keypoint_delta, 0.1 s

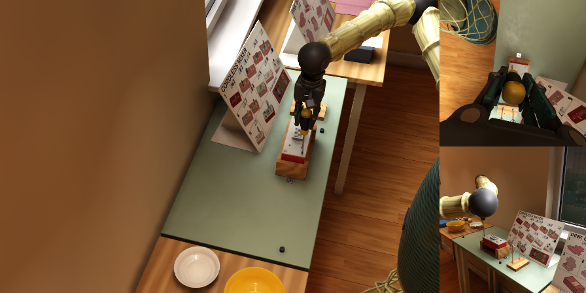R 224 1118 1119, 0 100 -1, -92 0 39, 31. Base. Camera 1393, -3 74 67, 100 4 0

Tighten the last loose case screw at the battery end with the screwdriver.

R499503501480500487520501511 B500500500
